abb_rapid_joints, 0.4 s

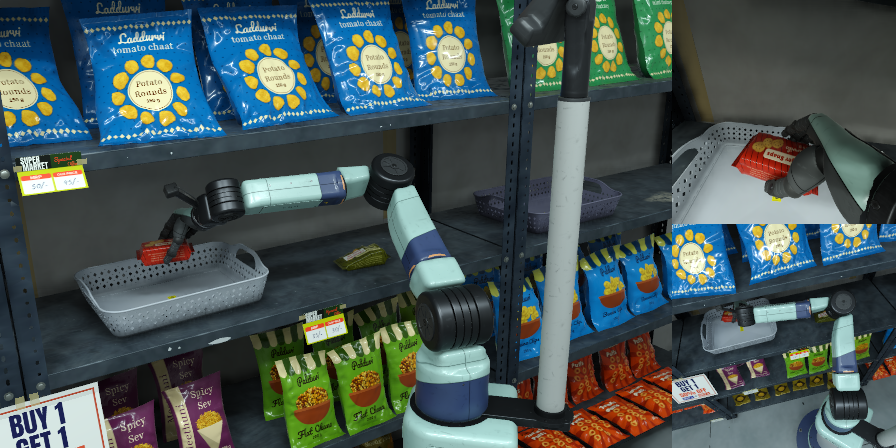R joints 58 60 94 94 65 -72 -66, 674 -107 130, 55 11 -83, 50 -84 22, 66, tips 15 5 125, 21 93 127, 4 79 125, -12 83 121, -28 100 105. Camera -73 1259 658, 24 -92 -30, -97 -24 -2
MoveAbsJ [57.6,59.5,94.2,94.3,65.2,-72.3,-66.2], vmax, fine, tool0;
g_MoveTo 66.4;
Set_thumb [15.5,4.8,124.8];
Set_index [20.9,93.1,127.5];
Set_middle [4.2,79.3,125.4];
Set_ring [-12.3,83.5,121.4];
Set_little [-27.6,99.7,104.8];

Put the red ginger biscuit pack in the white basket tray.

MoveAbsJ [49.6,65.0,88.5,89.4,59.7,-65.6,-67.4], vmax, fine, tool0;
g_MoveTo 51.4;
Set_thumb [13.5,14.8,124.8];
Set_middle [4.2,70.3,124.4];
Set_ring [-12.3,83.3,121.4];
Set_little [-28.0,100.5,104.5];
